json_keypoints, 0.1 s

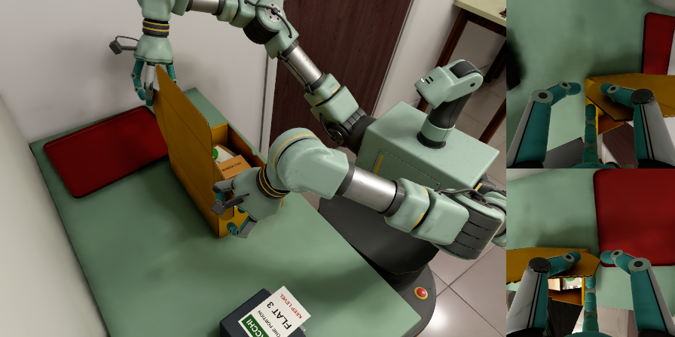R 454 -550 205, 35 16 -92, -63 -69 -36, 36, tips 0 -26 147, 22 13 146, -22 13 146. L 534 -167 177, 14 -47 -87, 32 -81 49, 36, tips 0 26 146, 22 -13 146, -22 -13 146. Base. Camera 832 153 768, -51 -46 -73, -71 70 4
{"right": {"points": [412.3, -569.7, 315.5, 471.4, -531.0, 214.6, 436.4, -569.4, 194.7], "thumb": [0.0, -25.9, 146.6], "index": [22.4, 12.9, 146.4], "middle": [-22.3, 12.6, 146.4]}, "left": {"points": [517.3, -111.2, 282.0, 542.7, -190.0, 190.7, 525.1, -144.5, 163.6], "thumb": [0.0, 26.1, 146.2], "index": [22.4, -12.8, 146.4], "middle": [-22.4, -12.8, 146.4]}, "base": [0.0, 0.0, 0.000]}

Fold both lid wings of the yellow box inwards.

{"right": {"points": [414.9, -565.4, 315.5, 473.0, -526.1, 214.2, 437.8, -564.5, 194.5], "thumb": [0.0, -25.5, 146.7], "index": [22.9, 13.0, 146.4], "middle": [-22.7, 12.7, 146.5]}, "left": {"points": [516.7, -115.5, 281.1, 541.7, -194.4, 189.7, 523.8, -148.7, 162.6], "thumb": [0.0, 26.3, 145.5], "index": [22.7, -12.9, 146.6], "middle": [-22.7, -12.9, 146.6]}, "base": [-0.2, -0.2, 0.000]}
